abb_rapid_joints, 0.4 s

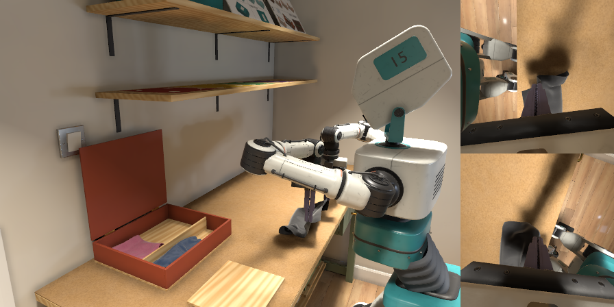R joints 100 43 -86 129 103 -94 -21, 323 -140 88, 0 0 -100, -95 -30 0, 2. L joints 107 26 -94 125 104 -84 29, 305 63 75, 0 0 -100, 93 36 0, 2. Torso joints 254. Base. Camera -179 1092 596, 62 -75 -25, -77 -63 -1
T_ROB_R: MoveAbsJ [99.8,42.8,-85.6,128.9,102.6,-94.0,-20.6], vmax, fine, tool0;
T_ROB_R: g_MoveTo 2.0;
T_ROB_L: MoveAbsJ [107.0,26.3,-94.4,125.4,104.2,-84.1,29.0], vmax, fine, tool0;
T_ROB_L: g_MoveTo 2.5;
Set_torso [254.0];
Set_base [0.0,0.0,0.0];

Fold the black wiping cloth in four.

T_ROB_R: MoveAbsJ [98.1,41.2,-86.6,128.9,100.3,-92.9,-21.8], vmax, fine, tool0;
T_ROB_R: g_MoveTo 3.5;
T_ROB_L: MoveAbsJ [105.3,27.1,-95.5,125.4,102.0,-83.6,25.2], vmax, fine, tool0;
T_ROB_L: g_MoveTo 3.7;
Set_base [0.0,0.1,0.0];
